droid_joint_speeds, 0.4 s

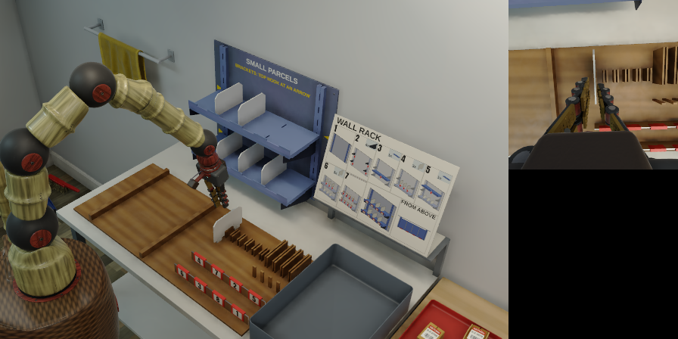R joints -12 7 41 92 8 26 -19, 609 140 173, 23 11 -97, 41 -91 -1, 14. Torso joints 259. Camera 93 -1260 1425, 33 73 -60, 91 -41 1

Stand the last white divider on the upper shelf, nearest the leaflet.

[0.02, 0.06, 0.06, -0.01, 0.04, -0.11, -0.06, 0.89, 0.000]
